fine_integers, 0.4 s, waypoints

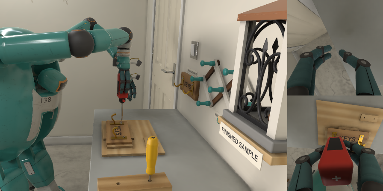R 382 187 200, 0 -2 -100, 54 -84 2, 36, tips 0 -26 145, 12 26 146, -12 26 147. L 328 495 78, 21 19 -96, -8 -97 -21, 18, tips 0 18 146, 12 -17 146, -12 -17 147. Base. Camera 758 -889 471, -24 94 -25, 96 26 4
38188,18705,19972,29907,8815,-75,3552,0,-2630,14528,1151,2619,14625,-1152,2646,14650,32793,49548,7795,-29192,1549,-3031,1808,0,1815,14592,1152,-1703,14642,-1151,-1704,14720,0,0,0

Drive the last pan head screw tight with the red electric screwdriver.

38021,18582,19236,29904,8820,-80,2062,0,397,13305,1152,130,13745,-1152,59,13749,32777,49544,7776,-29193,1549,-3026,1771,0,1825,14590,1151,-1713,14638,-1151,-1714,14715,-23,9,0
